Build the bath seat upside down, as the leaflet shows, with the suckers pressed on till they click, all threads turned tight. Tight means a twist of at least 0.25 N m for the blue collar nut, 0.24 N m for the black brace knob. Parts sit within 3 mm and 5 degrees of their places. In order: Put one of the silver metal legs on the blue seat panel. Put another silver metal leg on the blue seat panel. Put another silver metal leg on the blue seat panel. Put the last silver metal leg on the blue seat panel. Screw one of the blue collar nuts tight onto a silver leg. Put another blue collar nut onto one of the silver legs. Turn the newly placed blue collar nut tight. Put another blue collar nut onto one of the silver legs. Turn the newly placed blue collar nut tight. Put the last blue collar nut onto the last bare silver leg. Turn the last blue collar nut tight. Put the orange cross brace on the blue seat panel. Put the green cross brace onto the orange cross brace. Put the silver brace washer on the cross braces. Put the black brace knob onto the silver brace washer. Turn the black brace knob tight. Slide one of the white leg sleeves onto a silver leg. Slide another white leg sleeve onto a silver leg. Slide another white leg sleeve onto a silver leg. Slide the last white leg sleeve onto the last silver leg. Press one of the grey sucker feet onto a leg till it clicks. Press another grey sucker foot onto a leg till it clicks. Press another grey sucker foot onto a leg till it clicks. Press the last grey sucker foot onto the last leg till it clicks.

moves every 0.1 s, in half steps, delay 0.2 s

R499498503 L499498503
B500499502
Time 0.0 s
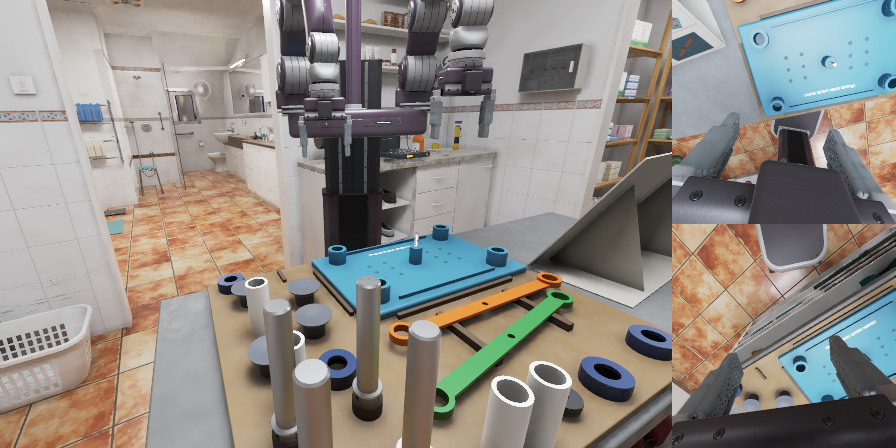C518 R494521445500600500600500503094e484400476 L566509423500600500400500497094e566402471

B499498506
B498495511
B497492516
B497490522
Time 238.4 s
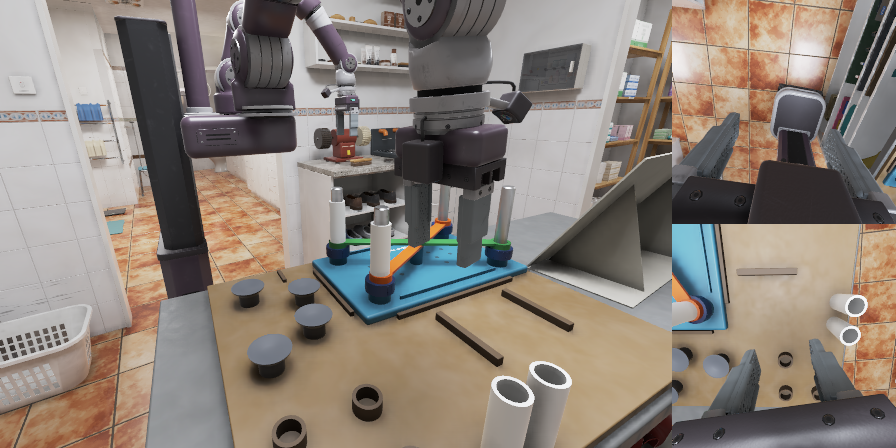C518 R530534325508599506554501416054e498428367 L511513546500600500542500409094e465407527

R534540422507544472500
R527556435506542470500
R521564452504540471500
R511554473501532478500
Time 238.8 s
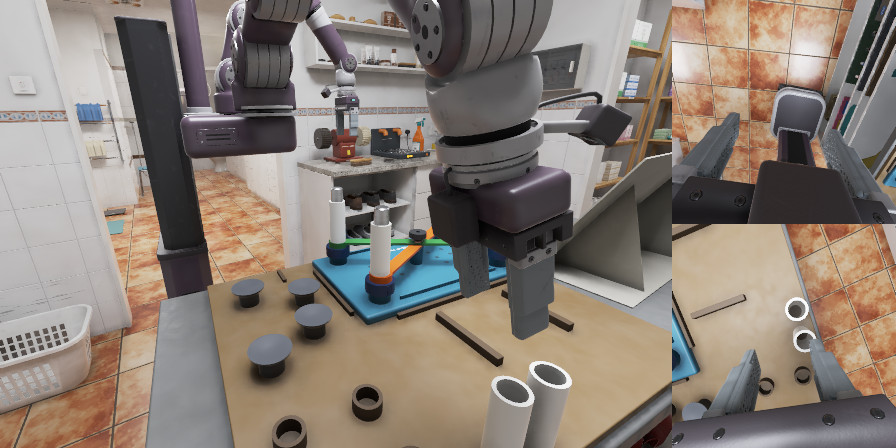C518 R537542307527596507524501403054e497444356 L511513546500600500542500409094e465407527

R504536488498522484500
R501518497
R500506500499504496500
hold
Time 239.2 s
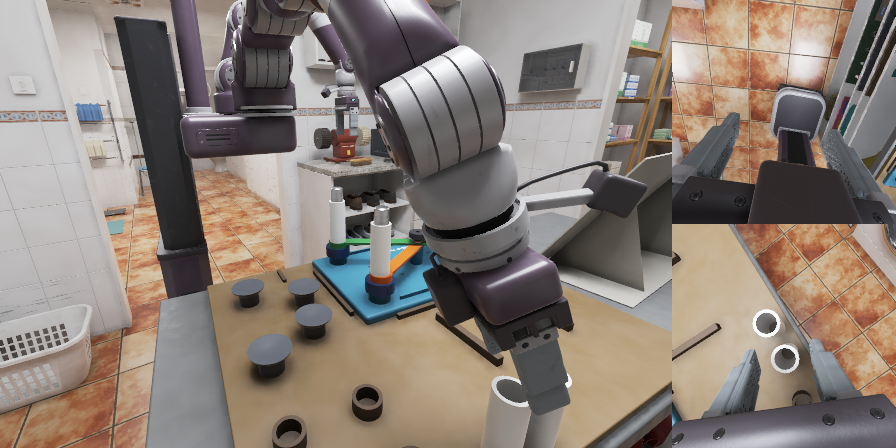C518 R540553302541591502504501400054e494456352 L510513546500600500542500409094e465407527

hold
R498512501
R499526503
R498538505
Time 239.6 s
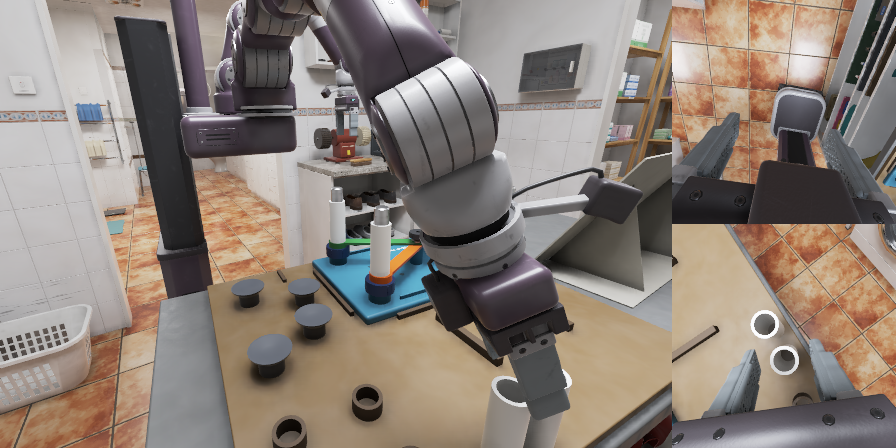C518 R540553302542591502504500400054e494457352 L510513546500600500542500409094e465407527

R497544503
R499538503
R499524503
hold
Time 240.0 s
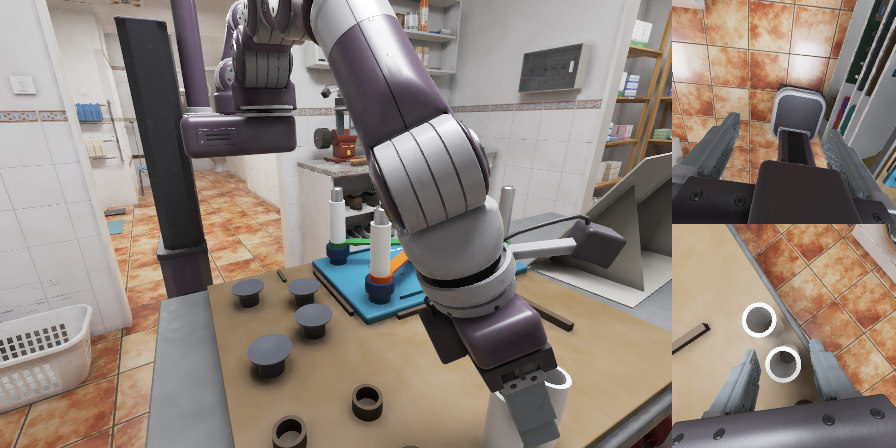C518 R540562302542591502504500400054e495464351 L510513546500600500542500409094e465407527

R498500501
hold
hold
R498498501499500498460
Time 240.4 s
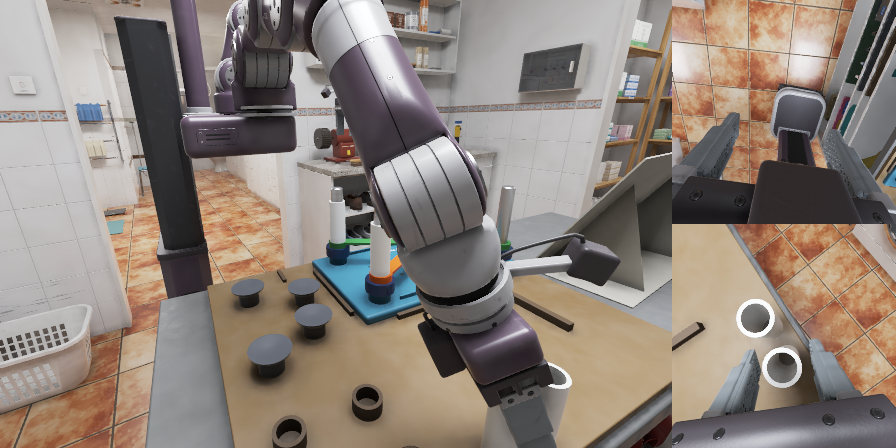C518 R540565302542591502504500400054e495467351 L510513546500600500542500409094e465407527

R497498503499500498460
R497496503500500500460
R498496501500500500490
R498494501500500500490
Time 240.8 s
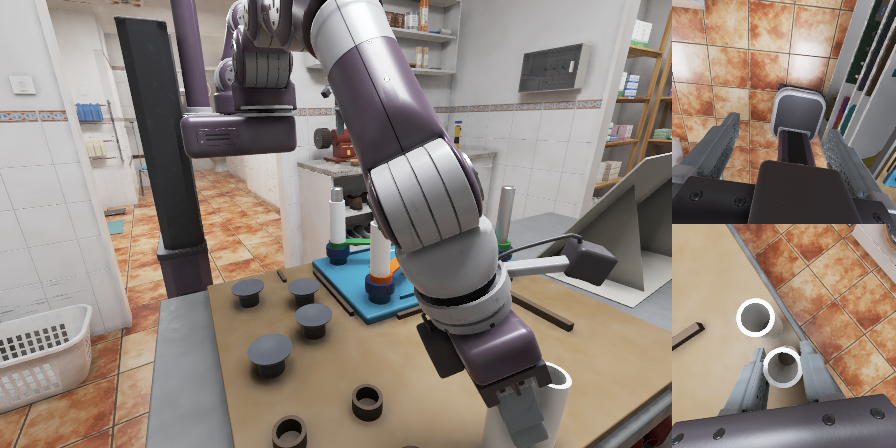C518 R540565302543590501504500400035e494467351 L510513546500600500542500409094e465407527

R499478503499500504490
R498458507499500509500
R500438523499496522500
R505426543499492532500
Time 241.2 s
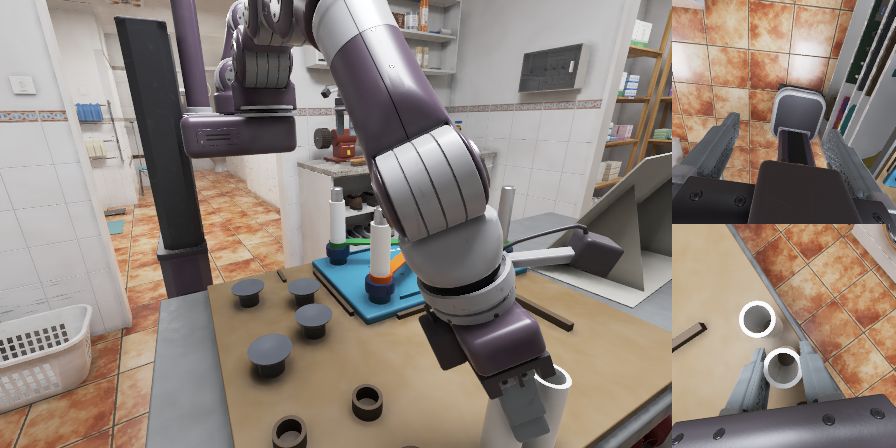C518 R540562302540591501504500400034e495465351 L510513546500600500542500409094e465407527

R514428563499492532500
R523436577499492528500
R529448585499492520500
R531456591500494513500
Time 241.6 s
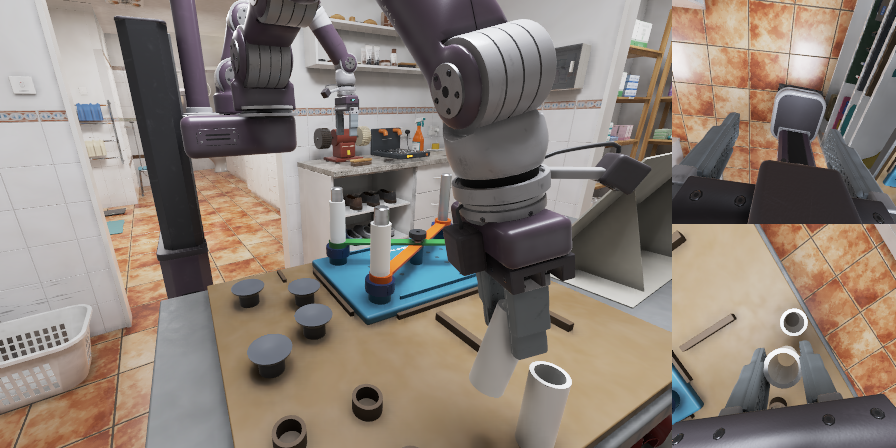C518 R542547312522598501508499400034e501449357 L510513546500600500542500409094e465407527

R532460595501494504500
R535462596503494497500
R537462597503494490500
R539462596504494488500
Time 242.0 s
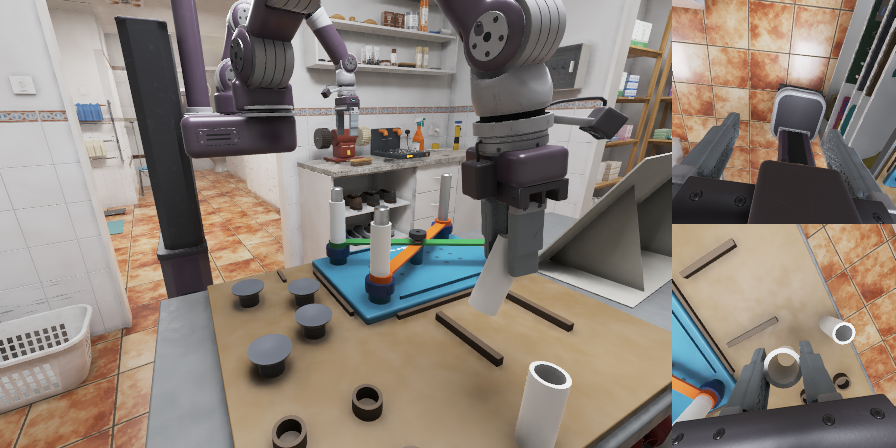C518 R550538331515599501513499401034e508434369 L511513546500600500542500409094e465407527

R539460596505494485500
R539460596505494483500
R539460596504496482500
R539460596505496483500
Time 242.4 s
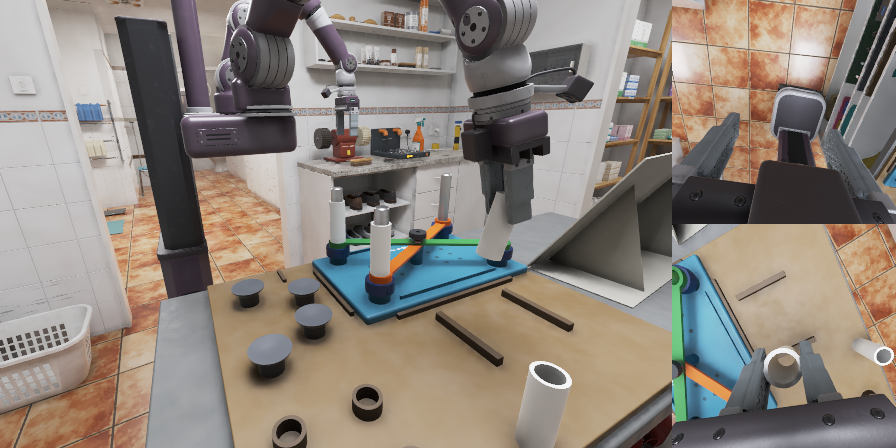C518 R560530352524597503517499401034e510424381 L511513546500600500542500409094e465407527

R537460597505496485500
R537460597505498485500
R538460595504498488500
R538460595503498490500
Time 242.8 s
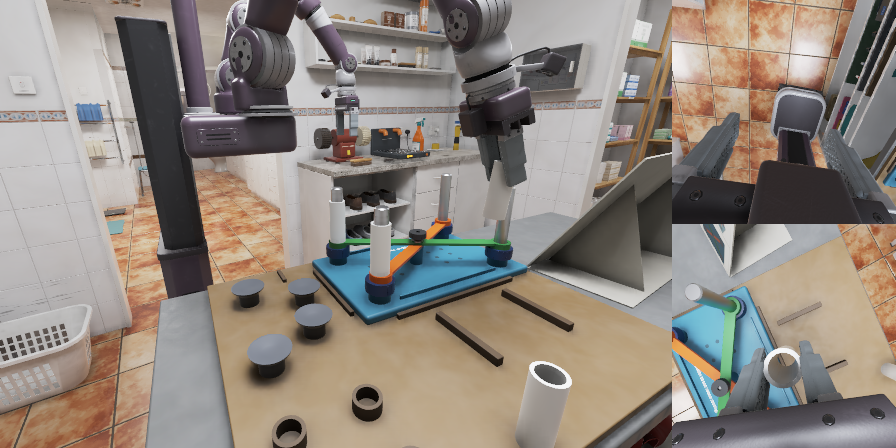C518 R569522372535593506519499402034e509416393 L511513546500600500542500409094e465407527

R536462593504498492500
R533464586
R526472567503498497500
R516480545
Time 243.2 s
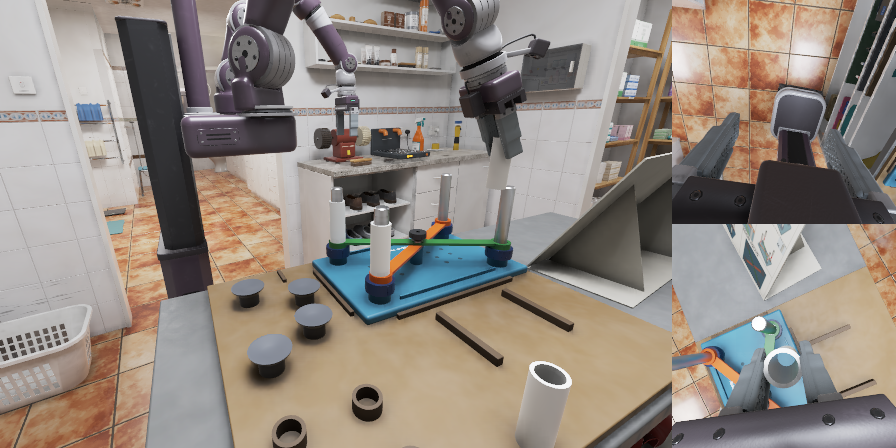C518 R577514392541591507520499402034e509411404 L511513546500600500542500409094e465407527

R506488523
hold
hold
hold
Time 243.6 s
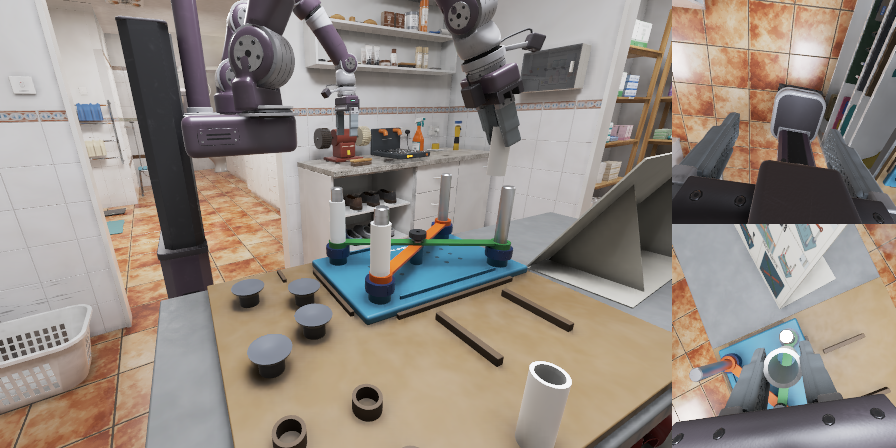C518 R581511400542591509521500402034e509408409 L511513546500600500542500409094e465407527

R516506503497500499500
R532514506496500499500
R534520507494500500500
R530522506
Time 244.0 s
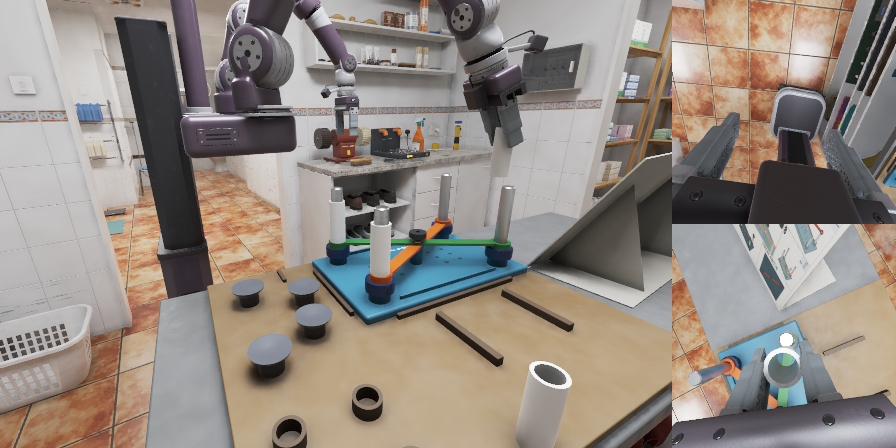C518 R583512401542591508521499402034e511409410 L510513546500600500542500409094e465407527

R516522503497500499500
R502520499
R496520499
R496520501
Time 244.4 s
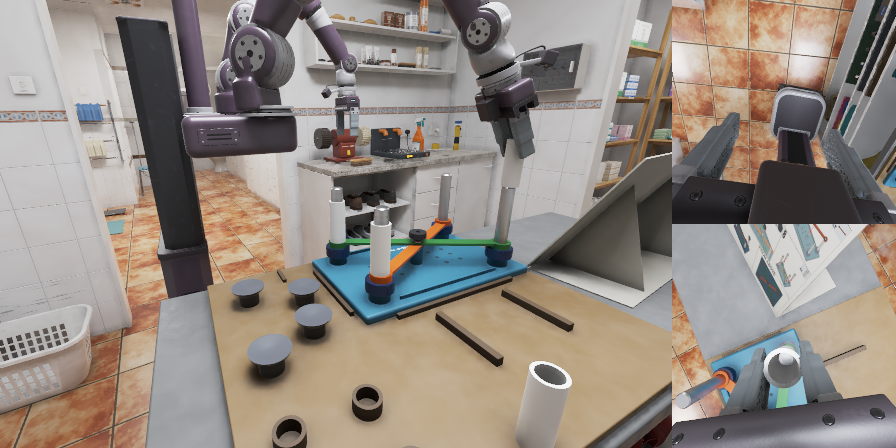C518 R589518401541591505521496402034e517414410 L511513546500600500542500409094e465407527

R498512501
hold
hold
hold
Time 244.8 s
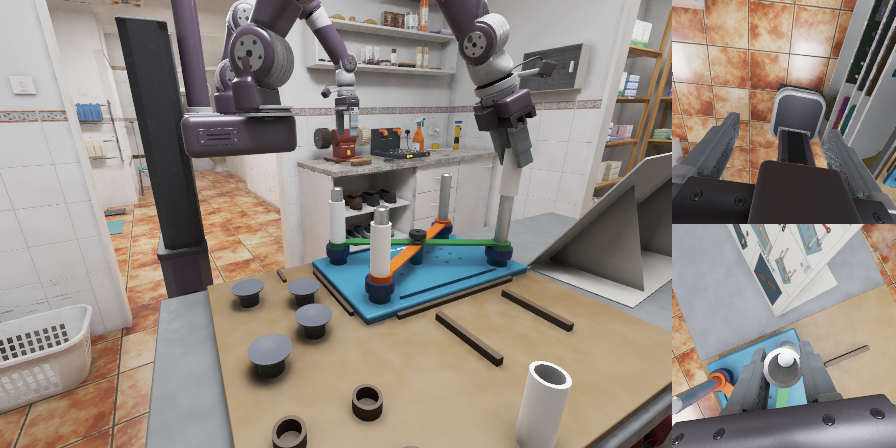C518 R589521402541591505521496402034e519416410 L511513546500600500542500409094e465407527

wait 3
R496496499
hold
hold
R496498501
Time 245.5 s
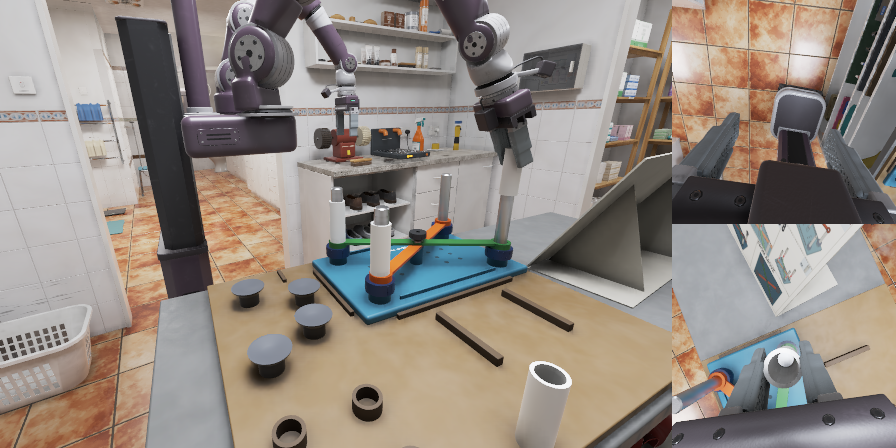C518 R589521401542591505521496402034e519416410 L511513546500600500542500409094e465407527

hold
R496508501
R497524499
R497542499
R497558499
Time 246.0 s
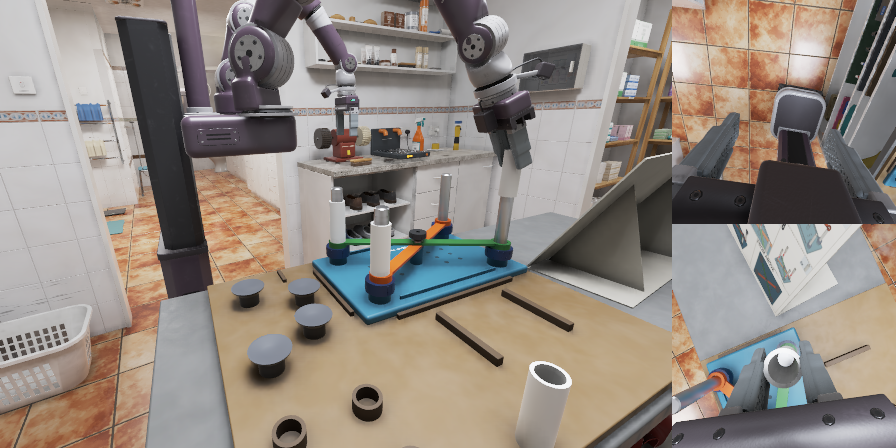C518 R589523402542591505521496402034e519417410 L510513546500600500542500409094e465407527

R498570501
R498570501
R497562499
R498546501
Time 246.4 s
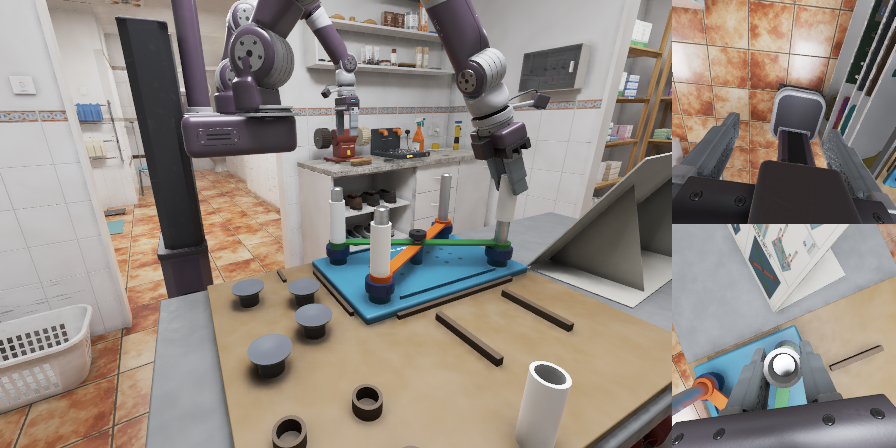C518 R589537402541591506521497402034e523426409 L511513546500600500542500409094e465407527

R498530501
R498516501
R497506499
hold
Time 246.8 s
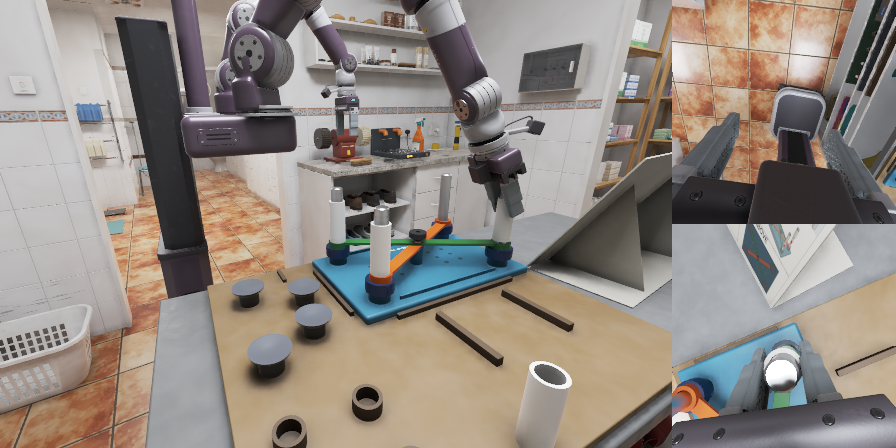C518 R588546402542591505521496402034e524436408 L511513546500600500542500409094e465407527

hold
hold
R498498501500500500520
hold
hold
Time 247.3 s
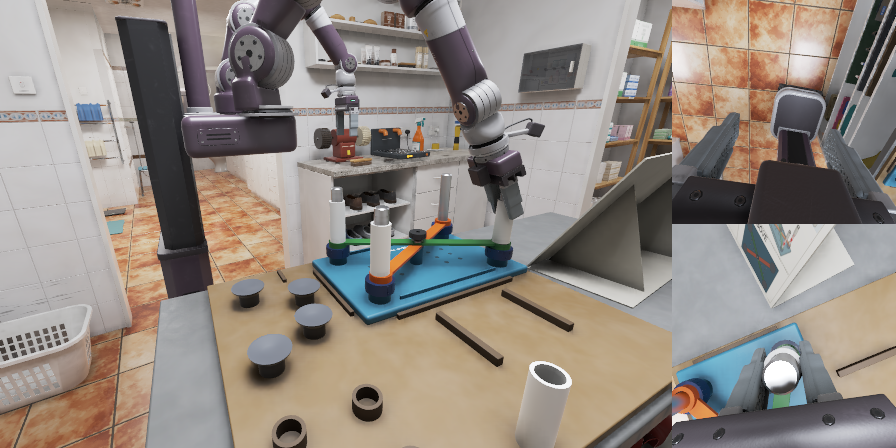C518 R588547402542591506521496402034e525437408 L511513546500600500542500409094e465407527

hold
R496486501
R496468501
R495442498
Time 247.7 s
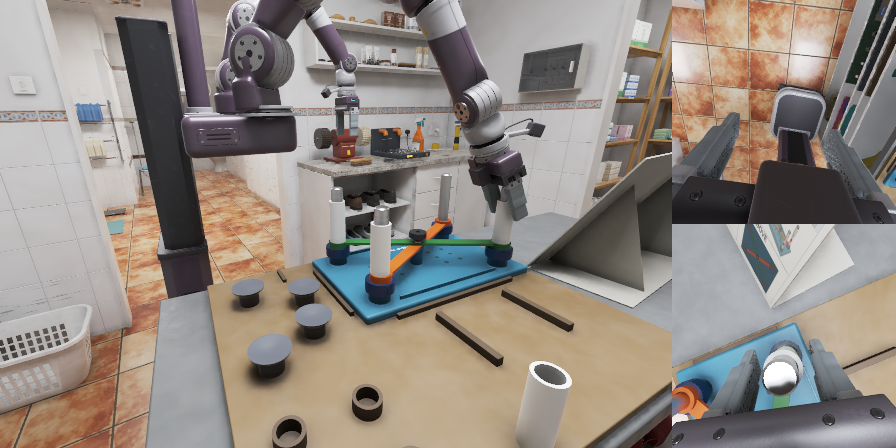C518 R588547402541591506521497402054e525437408 L511513546500600500542500409094e465407527

R494418494
R487416475500502500500
R474432446500504500500
R465458421500504500500
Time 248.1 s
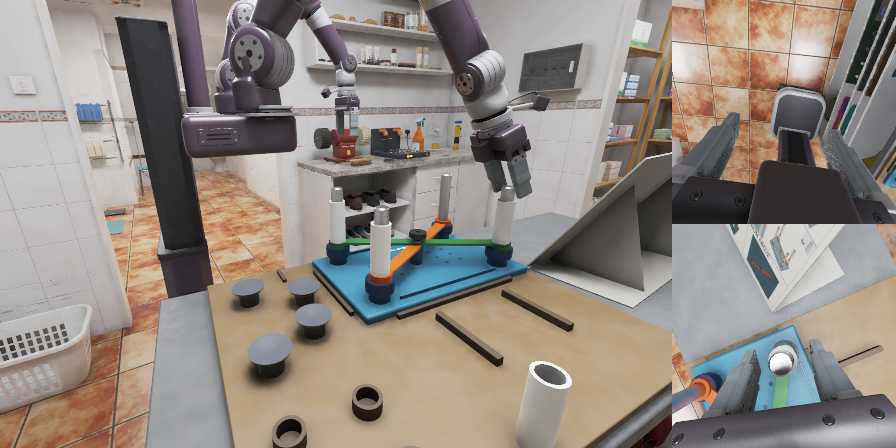C518 R588535401542591506521496402054e522427408 L511513546500600500542500409094e465407527

R462486407500504500500
R460510402503506501500
R460522402503506501500
R462526405500506500500
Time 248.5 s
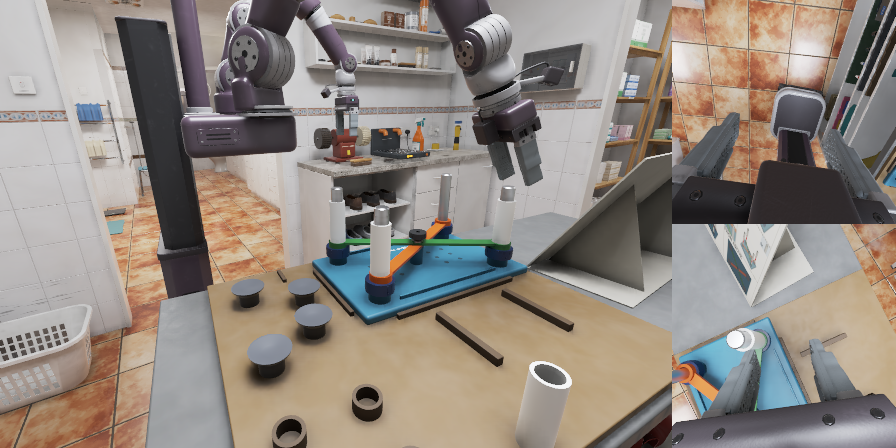C518 R581526383542590505517497402054e516420401 L510513546500600500542500409094e465407527

R462526407498506501500
R460526406498506501500
R460528406500506500500
R462528405
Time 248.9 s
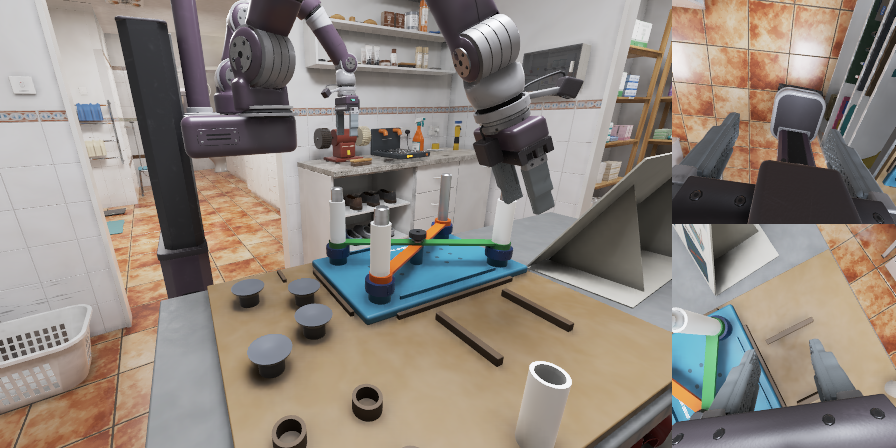C518 R573532362542591504514498401054e513425388 L511513546500600500542500409094e465407527

R462528405500504500500
R462526405500506500500
R462526405500506500500
R462526405500506500500
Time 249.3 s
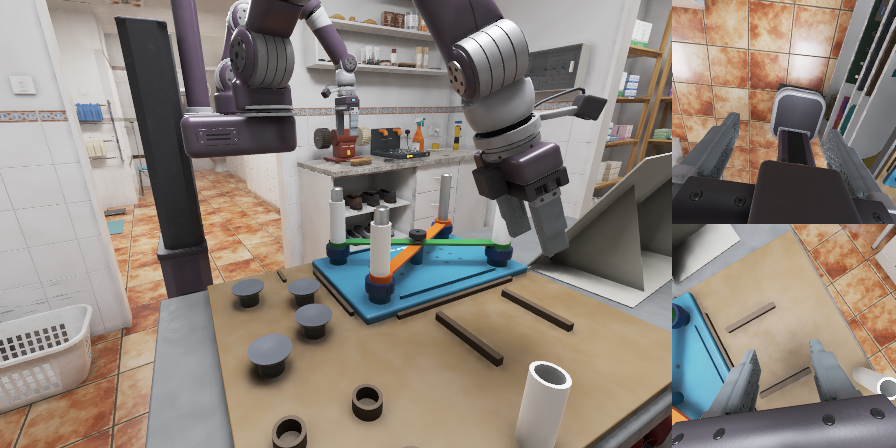C518 R565539341542591504510499401054e509433376 L511513546500600500542500409094e465407527

R462528407499506498500
R463526409497506499500
R464526411498506501500
R472528427
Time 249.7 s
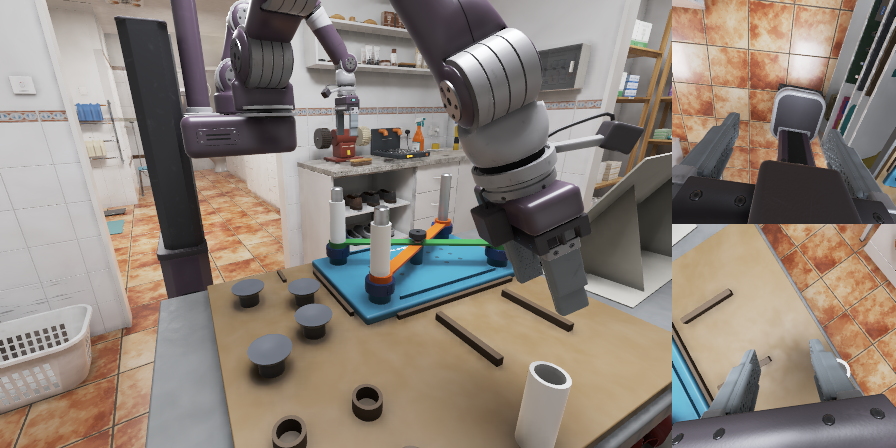C518 R557546320542591503506500400054e505444364 L511513546500600500542500409094e465407527

R482530456499504498500
R490520478
R497508492
hold
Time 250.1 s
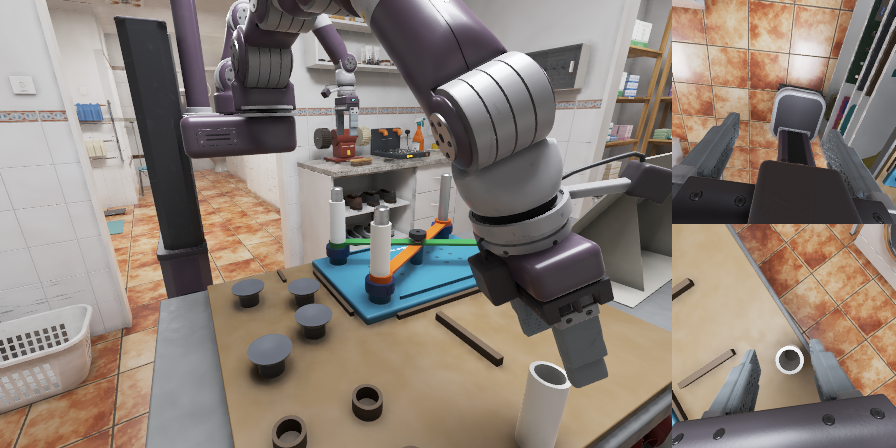C518 R551552307542591502504500400054e501456356 L510513546500600500542500409094e465407527

hold
hold
hold
hold
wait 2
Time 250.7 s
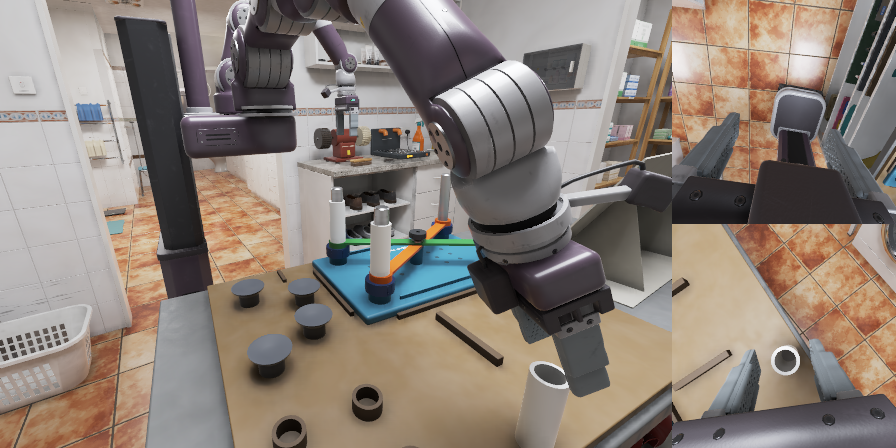C518 R551553307542591501503500400054e500458355 L511513546500600500542500409094e465407527

R499512503
R499526503
R497538503
R497544503
R496536501
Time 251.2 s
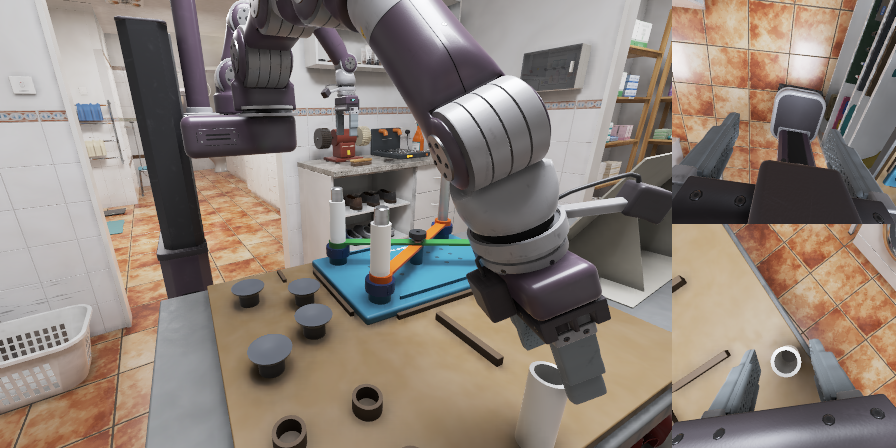C518 R552556307542591501503500400054e501461355 L510513546500600500542500409094e465407527

R496522501500498500500
R498510501
hold
R498496501
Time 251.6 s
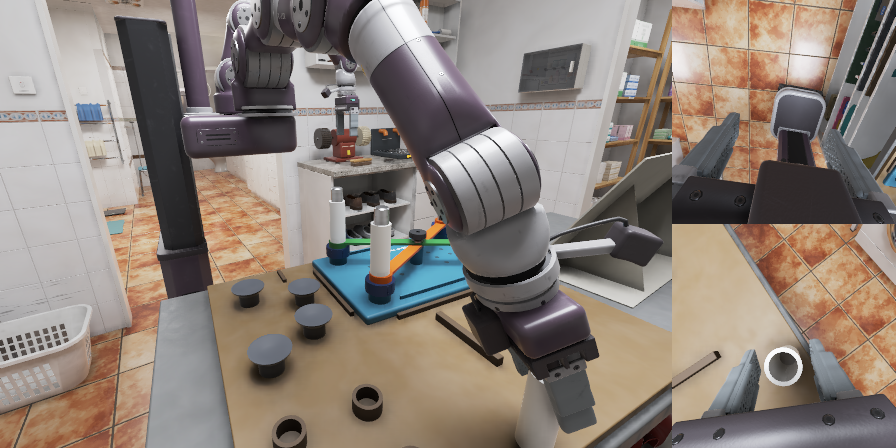C518 R551564307542591502504500400054e501468354 L511513546500600500542500409094e465407527

hold
R498496501500500500460
R498498501500500500460
R498498501500500500460
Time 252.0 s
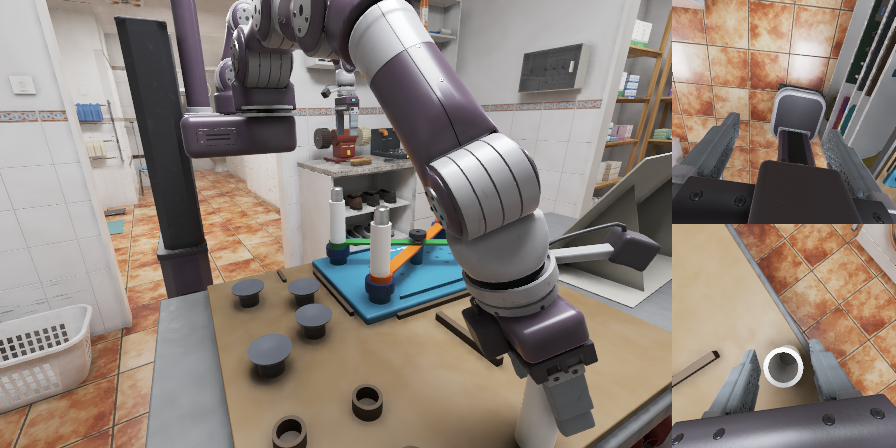C518 R551564307542591502504500400054e501469354 L510513546500600500542500409094e465407527

hold
R498496505
R497484514
R499468528499498503500
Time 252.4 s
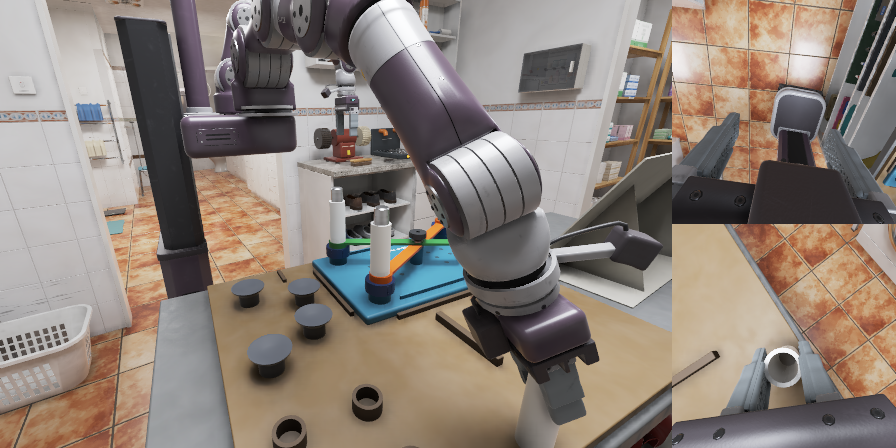C518 R551564307542591502504500400032e501469354 L510513546500600500542500409094e465407527

R501460561500496506500
R503458590502494510500
R503458603500492511500
R505458607500492511500
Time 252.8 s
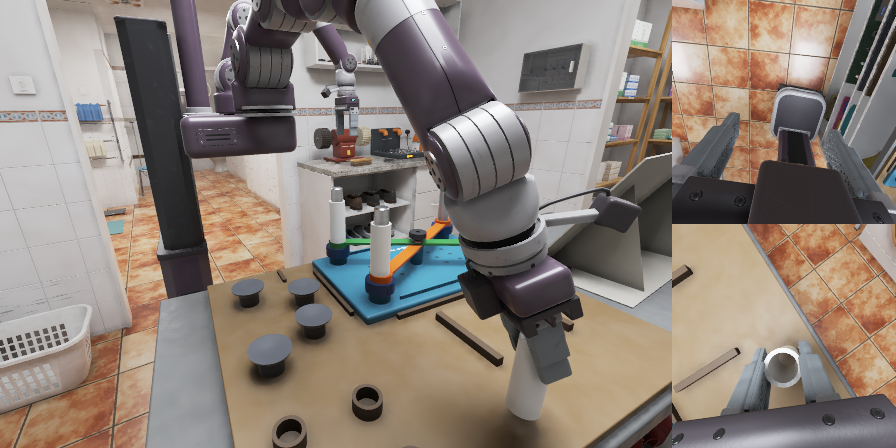C518 R552558316540592502506499400032e502458357 L510513546500600500542500409094e465407527

R505458607502492510500
R503460607502490510500
R503460607501490508500
R505458607500492506500
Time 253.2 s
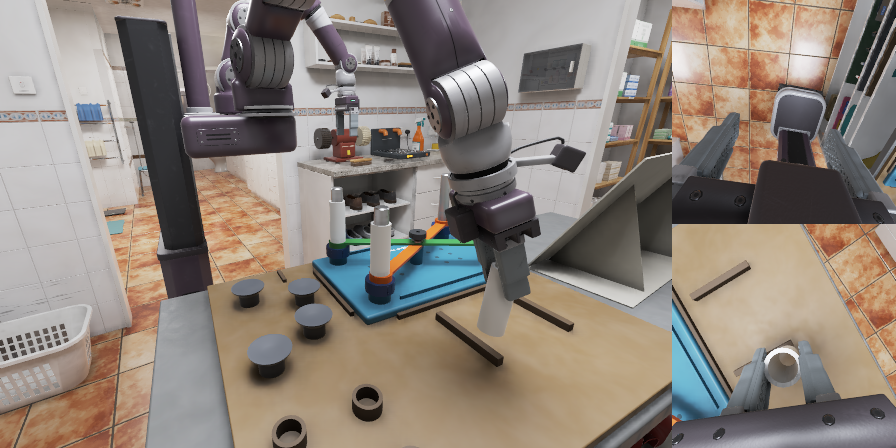C518 R553550335534594502510499401032e507441369 L511513546500600500542500409094e465407527

R505458607502492506500
R505458607501492504500
R506458606503492503500
R506458606503492501500
